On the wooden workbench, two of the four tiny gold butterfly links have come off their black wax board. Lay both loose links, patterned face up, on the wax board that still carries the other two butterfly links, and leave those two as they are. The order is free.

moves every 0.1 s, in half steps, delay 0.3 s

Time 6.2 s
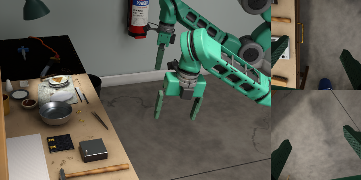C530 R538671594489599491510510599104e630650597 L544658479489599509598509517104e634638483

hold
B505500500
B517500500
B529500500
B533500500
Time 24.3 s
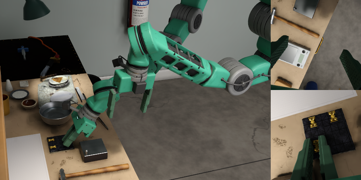C530 R453708498443580481468500595012e543646587 L508658481487599505588509547104e592637513

R500500500500500500510
R500500500500500500507
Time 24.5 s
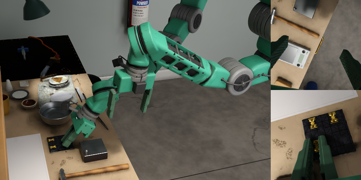C530 R453709498443580481468500595012e543645586 L508658481487599505588509547104e592637513

hold
hold
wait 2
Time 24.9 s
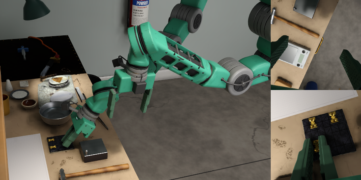C530 R453709498443580481468500595012e543645586 L508658481487599505588509547104e592637513

hold
hold
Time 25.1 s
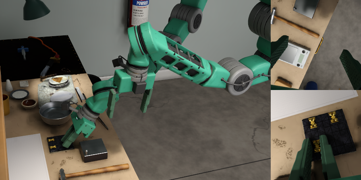C530 R453709498443580481468500595016e543645586 L508658481487599505588509547104e592637513

R500498500
hold
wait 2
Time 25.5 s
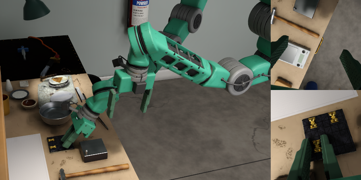C530 R453709498443580481468500595020e543645586 L508658481487599505588509547104e592637513

R502484501500500500514
R506466505500502500500
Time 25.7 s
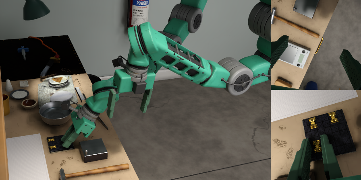C530 R453708498443580481468500595020e543645586 L508658481487599505588509547104e592637513

R513462525498510504500
R519472550499518508500
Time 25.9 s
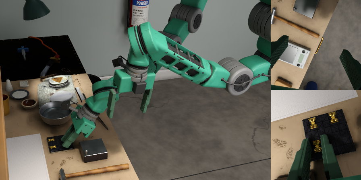C530 R453708498443580481468500595020e543645586 L508658481487599505588509547104e592637513

R526480573501528512500
R528482583501532513500
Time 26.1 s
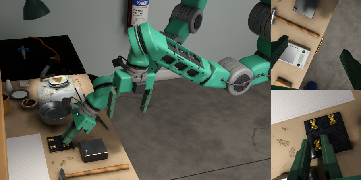C530 R454703498442579481469500595021e544646587 L507658481487599505588509547104e592637513

R529486586500534515500
R532494589500536515500
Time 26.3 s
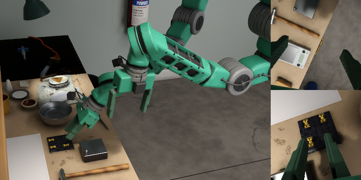C530 R455701503439578484474500597031e547650591 L507658480487599505588509547104e592637513

R532502589501536513500
R531508586501536513500
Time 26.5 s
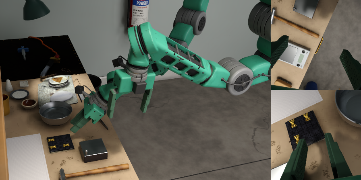C530 R458699511435575491485499599034e552655596 L508658481488599505588509547104e592637513

R528510574501530513500
R523512561501524512500
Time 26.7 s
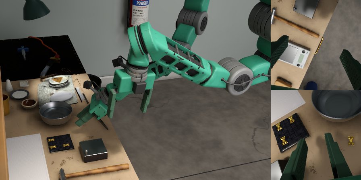C530 R462698521430571499498499600034e556659601 L508658481487599505588509547104e592637513

R517510545501518507500
R512508532500514504500
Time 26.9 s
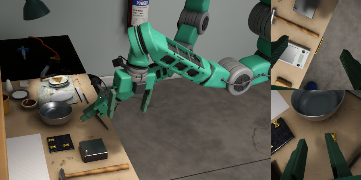C530 R466699532427567510513500599034e560662605 L508658481487599505588509547104e592637513

R505504518501508503500
hold
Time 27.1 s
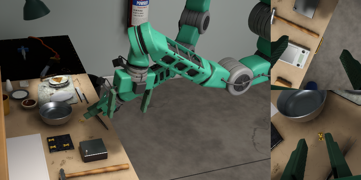C530 R468701538425564516521500598034e563664609 L508658481487599505588509547104e592637513

hold
hold
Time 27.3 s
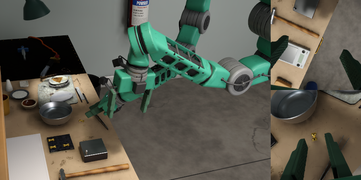C530 R470701540425563519525501597034e564664610 L508658481487599505588509547104e592637513

R486510498500500500490
R471518496
R462524496
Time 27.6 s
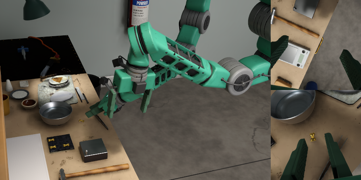C530 R470701541425563520525500597034e564664611 L508658481487599505588509547104e592637513

R467526496
R476526500
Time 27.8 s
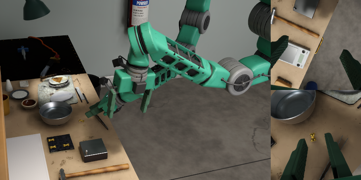C530 R469702541425563520525500597034e563664610 L508658481487599505588509547104e592637513

R484522502
R488516501
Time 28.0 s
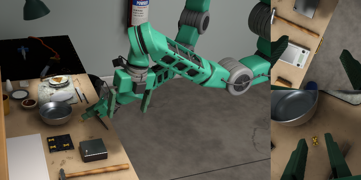C530 R465704540425563520526500597030e561664608 L508658481487599505588509547104e592637513

R492514503
R495506502
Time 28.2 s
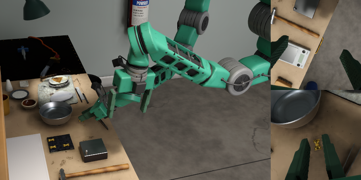C530 R462707540425563520526500597024e560663607 L507658481487599505588509547104e592637513

hold
hold
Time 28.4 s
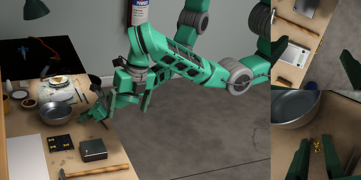C530 R460709540425563520526500597024e559663607 L508658481487599505588509547104e592637513

R497504501500500500477
hold
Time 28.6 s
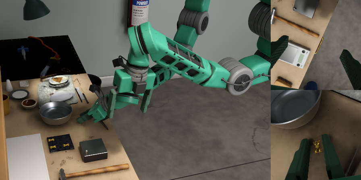C530 R460710540425563520525500597023e559663607 L508658481487599505588509547104e592637513

hold
hold
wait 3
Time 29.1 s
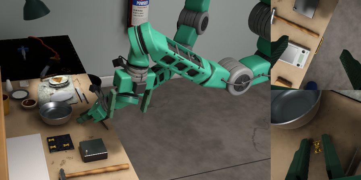C530 R460710540425563520526500597023e559663607 L508658481487599505588509547104e592637513

hold
hold
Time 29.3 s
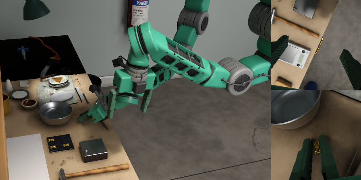C530 R460710540425563520525500597014e559663607 L508658481487599505588509547104e592637513

hold
hold
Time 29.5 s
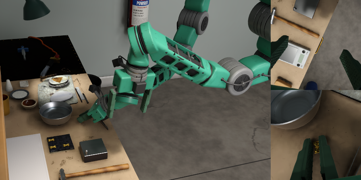C530 R460710540425563520525500597013e559663607 L508658481487599505588509547104e592637513

hold
R502486501
R504468495500498500500
R496454474500492500500
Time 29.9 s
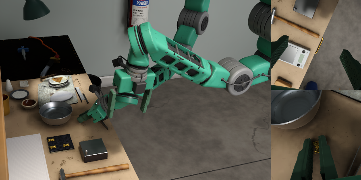C530 R460710540425563520525500597012e559663607 L508658481487599505588509547104e592637513

R487458455500484500500
R477462428499476502500
